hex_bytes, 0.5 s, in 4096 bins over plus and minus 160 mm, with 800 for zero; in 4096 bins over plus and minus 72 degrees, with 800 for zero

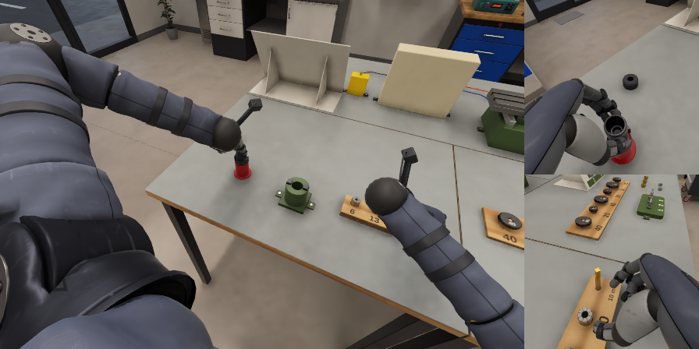R 376 510 327, 24 85 47, 89 0 -46, 34, tips 15 13 124, 15 80 125, 6 44 74, -10 40 66, -22 39 60. L -68 480 557, 36 89 30, 64 0 -77, 25, tips 15 -26 124, 24 -66 125, 6 -66 125, -10 -42 57, -22 -42 51. Base. Camera 1453, 0 73 68, 100 0 0

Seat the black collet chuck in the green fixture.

800800800800800800A4E8008008008008008008008008008008008008008008009C697D59E76A7F990FE64800800800800800800800800800800800800800800800800800800
